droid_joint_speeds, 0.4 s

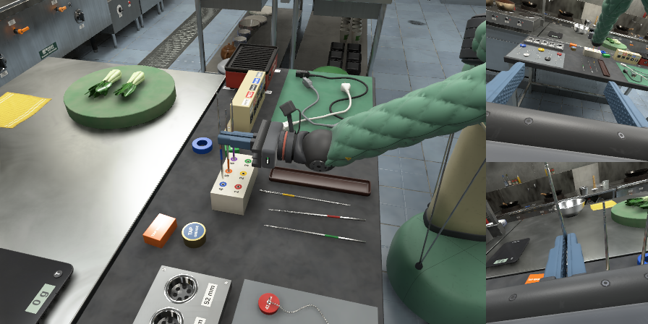R joints 116 -4 124 118 58 -40 16, 530 -839 200, 1 -100 0, -100 -1 0, 4. L joints 52 39 -29 108 120 -60 140, 750 104 323, 2 -99 -11, -100 -2 -1, 110. Torso joints 564. Camera 1167 -629 677, -75 -20 -63, -25 97 -1

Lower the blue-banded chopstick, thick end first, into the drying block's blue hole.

[-0.02, 0.00, 0.01, 0.00, 0.01, -0.01, 0.02, 1.00, 0.00, 0.00, 0.00, 0.00, 0.00, 0.00, 0.00, 0.00, 0.000]
